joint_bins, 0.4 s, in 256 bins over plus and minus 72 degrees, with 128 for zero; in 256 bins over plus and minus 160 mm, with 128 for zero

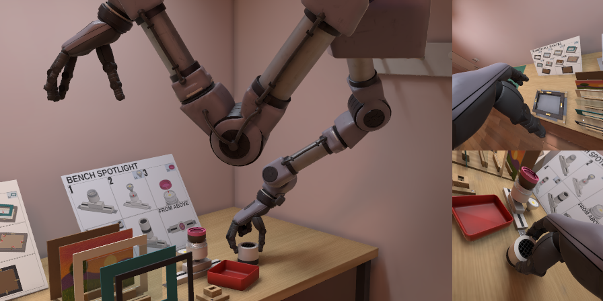R joints -23 28 79 53 -25 -28, 262 -447 48, -5 6 -100, 99 10 -4, 50, tips 15 13 124, 23 79 125, 5 78 125, -12 43 56, -28 40 51. L joints 28 -16 124 163 114 171, 511 93 534, 0 0 -100, -100 0 0, 96, tips 15 12 123, 26 -105 124, 5 -106 125, -16 -106 122, -40 -102 103. Torso joints 744. Base. Camera 118 1152 632, 12 -97 -19, -99 -13 -1

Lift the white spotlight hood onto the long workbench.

128 128 127 131 128 124 136 126 102 134 129 143 130 128 142 131 128 128 128 128 128 128 128 128 128 128 128 128 255 128 128 128 128 128 128 128 128 128 128 128 128 128 128 128 128 128 128 128
